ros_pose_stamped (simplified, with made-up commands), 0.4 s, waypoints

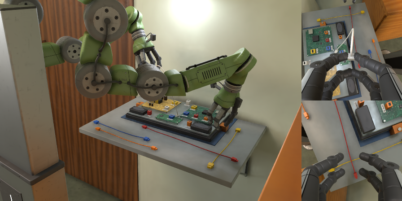R 433 -408 135, 8 25 -96, 96 -29 0, 30, tips 19 -23 147, 18 23 147, -18 23 147, -18 -23 147. L 481 -68 263, -9 -51 -85, -98 19 -1, 6, tips 18 9 146, 18 -13 145, -18 -4 145, -18 4 145. Base. Camera -490 -776 618, 74 55 -38, 59 -81 0
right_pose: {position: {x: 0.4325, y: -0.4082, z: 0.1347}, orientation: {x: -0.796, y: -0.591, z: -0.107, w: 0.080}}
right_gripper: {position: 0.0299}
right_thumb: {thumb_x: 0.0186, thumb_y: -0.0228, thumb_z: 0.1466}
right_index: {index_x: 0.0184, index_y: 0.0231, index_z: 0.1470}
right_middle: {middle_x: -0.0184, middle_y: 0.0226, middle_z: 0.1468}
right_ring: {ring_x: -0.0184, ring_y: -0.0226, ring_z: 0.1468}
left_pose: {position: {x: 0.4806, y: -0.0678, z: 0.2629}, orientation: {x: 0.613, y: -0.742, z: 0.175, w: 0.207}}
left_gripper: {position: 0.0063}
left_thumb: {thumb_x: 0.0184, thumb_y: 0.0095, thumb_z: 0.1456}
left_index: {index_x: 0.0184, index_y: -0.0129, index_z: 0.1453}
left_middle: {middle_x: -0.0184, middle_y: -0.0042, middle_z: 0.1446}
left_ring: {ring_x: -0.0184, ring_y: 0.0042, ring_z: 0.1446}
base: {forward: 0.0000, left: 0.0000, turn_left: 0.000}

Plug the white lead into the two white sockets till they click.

right_pose: {position: {x: 0.4327, y: -0.4082, z: 0.1348}, orientation: {x: -0.796, y: -0.591, z: -0.107, w: 0.080}}
right_gripper: {position: 0.0302}
right_thumb: {thumb_x: 0.0186, thumb_y: -0.0235, thumb_z: 0.1466}
right_index: {index_x: 0.0184, index_y: 0.0237, index_z: 0.1470}
right_middle: {middle_x: -0.0184, middle_y: 0.0225, middle_z: 0.1469}
right_ring: {ring_x: -0.0184, ring_y: -0.0224, ring_z: 0.1468}
left_pose: {position: {x: 0.4509, y: -0.0769, z: 0.2443}, orientation: {x: 0.555, y: -0.785, z: 0.157, w: 0.225}}
left_gripper: {position: 0.0000}
left_thumb: {thumb_x: 0.0184, thumb_y: -0.0292, thumb_z: 0.1180}
left_index: {index_x: 0.0184, index_y: 0.0415, index_z: 0.0897}
left_middle: {middle_x: -0.0184, middle_y: 0.0443, middle_z: 0.0929}
left_ring: {ring_x: -0.0184, ring_y: -0.0443, ring_z: 0.0929}
base: {forward: 0.0000, left: -0.0001, turn_left: 0.000}
